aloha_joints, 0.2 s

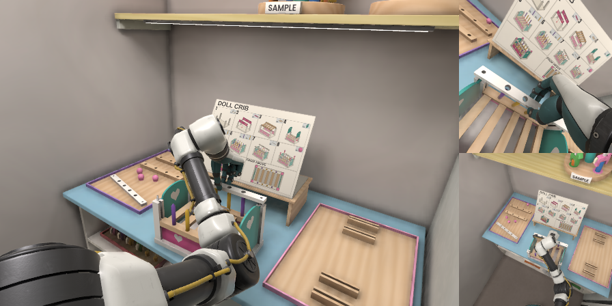R joints 37 47 89 16 -97 47, 505 -585 175, 0 0 -100, 53 -85 0, 18, tips 16 30 124, 24 63 125, 6 63 125, -10 43 56, -22 42 51. Torso joints 259. Base. Camera -157 -237 601, 80 -44 -40, -47 -88 3
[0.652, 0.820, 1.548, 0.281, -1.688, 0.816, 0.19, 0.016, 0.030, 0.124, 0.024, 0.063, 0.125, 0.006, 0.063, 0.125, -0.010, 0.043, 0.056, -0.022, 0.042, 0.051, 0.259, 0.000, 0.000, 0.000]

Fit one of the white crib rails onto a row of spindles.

[0.648, 0.819, 1.548, 0.281, -1.685, 0.818, 0.04, 0.016, 0.041, 0.121, 0.024, 0.058, 0.124, 0.006, 0.057, 0.122, -0.010, 0.042, 0.056, -0.021, 0.041, 0.052, 0.259, 0.000, 0.000, 0.000]
